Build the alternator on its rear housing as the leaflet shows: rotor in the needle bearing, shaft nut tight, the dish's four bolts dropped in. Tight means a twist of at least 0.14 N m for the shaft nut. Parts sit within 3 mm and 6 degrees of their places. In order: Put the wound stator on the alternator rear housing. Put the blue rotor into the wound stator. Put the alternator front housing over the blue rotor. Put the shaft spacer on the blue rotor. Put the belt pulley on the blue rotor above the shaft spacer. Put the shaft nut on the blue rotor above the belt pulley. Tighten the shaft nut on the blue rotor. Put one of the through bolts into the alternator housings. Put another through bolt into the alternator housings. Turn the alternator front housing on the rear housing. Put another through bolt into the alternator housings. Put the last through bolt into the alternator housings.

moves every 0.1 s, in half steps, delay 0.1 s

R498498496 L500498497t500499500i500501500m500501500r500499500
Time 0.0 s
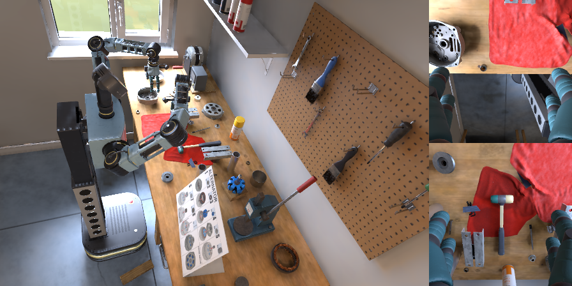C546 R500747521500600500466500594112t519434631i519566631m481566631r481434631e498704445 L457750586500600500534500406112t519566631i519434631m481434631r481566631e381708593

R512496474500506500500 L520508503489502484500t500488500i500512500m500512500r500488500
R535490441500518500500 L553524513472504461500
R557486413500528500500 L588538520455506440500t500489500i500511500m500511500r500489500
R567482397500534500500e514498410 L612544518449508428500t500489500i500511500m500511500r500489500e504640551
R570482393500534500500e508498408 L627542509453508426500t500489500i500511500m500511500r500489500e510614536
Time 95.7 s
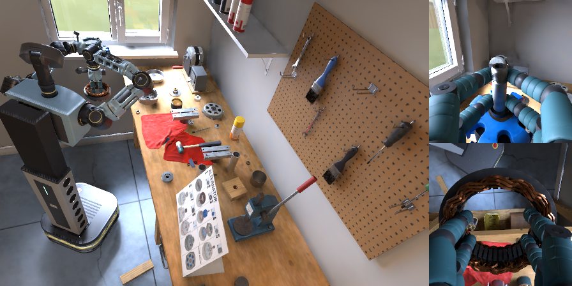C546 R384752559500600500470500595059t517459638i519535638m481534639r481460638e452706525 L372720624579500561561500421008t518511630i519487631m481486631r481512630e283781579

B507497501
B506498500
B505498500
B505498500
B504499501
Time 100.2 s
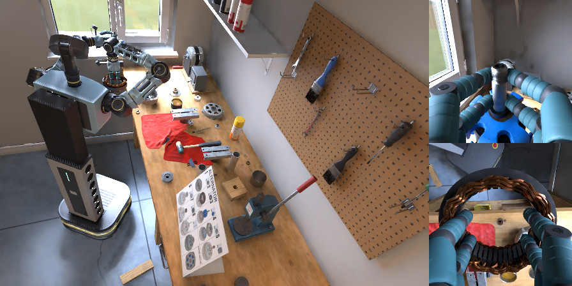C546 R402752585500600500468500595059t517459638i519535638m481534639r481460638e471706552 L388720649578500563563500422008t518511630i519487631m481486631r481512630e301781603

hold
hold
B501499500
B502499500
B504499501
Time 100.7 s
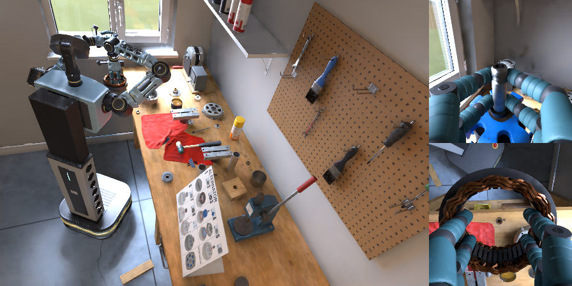C546 R402751585500600500468499595059t517459638i519535638m481534639r481460638e471706553 L389720650578500563563500422008t518511630i519487631m481486631r481512630e301781604

B505498501
B507497500
B508497500
B508497501
B509497501
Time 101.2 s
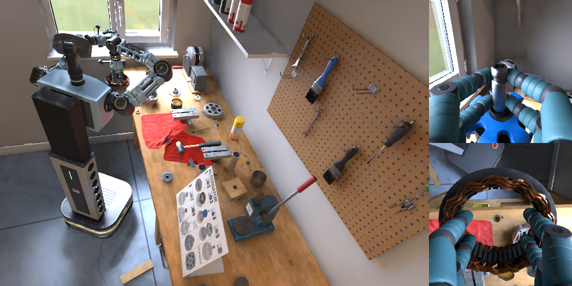C546 R405752589500600500468500595059t517459638i519535638m481534639r481460638e473706556 L391720653578500563563500422008t518511630i519487631m481486631r481512630e303781606

B509497501
B510497501
B510496501
B510496501
B509497501
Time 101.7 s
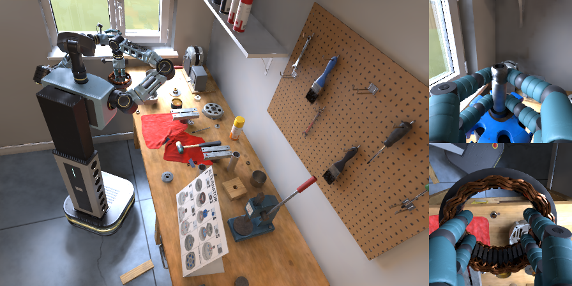C546 R407752593500600500468500595059t517459638i519535638m481534639r481460638e476706561 L393720657577500563563500423008t518511630i519487631m481486631r481512630e306781610

B508497500
B507497500
B506498501
B505499501
B503499500
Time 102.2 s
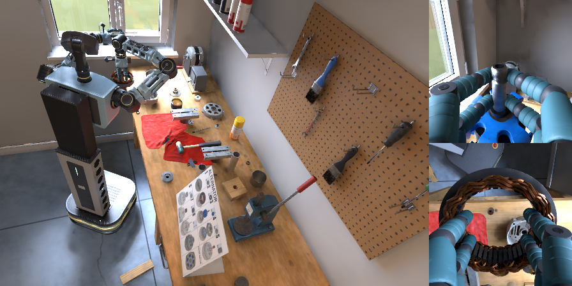C546 R410752596500600500467499594059t517459638i519535638m481534639r481460638e479706565 L396720661577500564564500423008t518511630i519487631m481486631r481512630e308781614

hold
hold
B502499500
B503499501
B504499501
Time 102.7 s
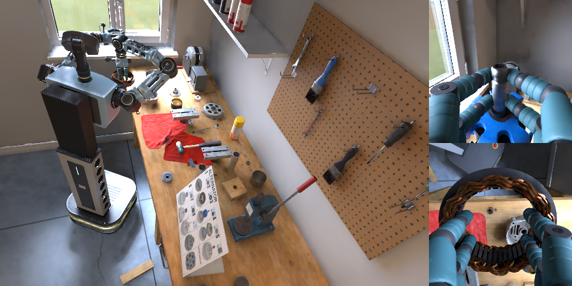C546 R410751597500600501467499594059t517459638i519535638m481534639r481460638e479706566 L396720661577500564564500423008t518511630i519487631m481486631r481512630e309781615

B506498500
B507497500
B508497501
B509497501
B510497501
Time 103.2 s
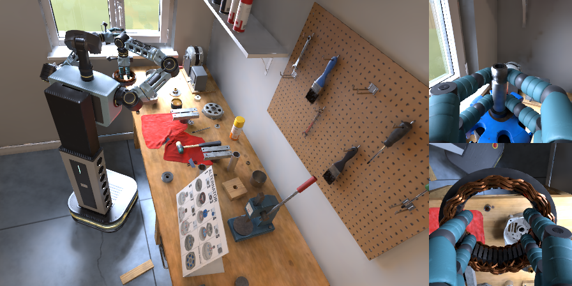C546 R412752601500600500467500594059t517459638i519535638m481534639r481460638e481706569 L398720665577500564564500423008t518511630i519487631m481486631r481512630e311781617

B510496501
B509496501
B509497501
B509497501
B509497501
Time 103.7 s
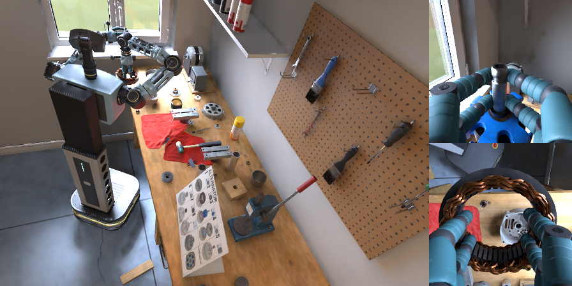C546 R415752605500600500467500594059t517459638i519535638m481534639r481460638e484706573 L401720669577500564564500423008t518511630i519487631m481486631r481512630e313781621

B508497500
B507498500
B505498500
B504498501
hold
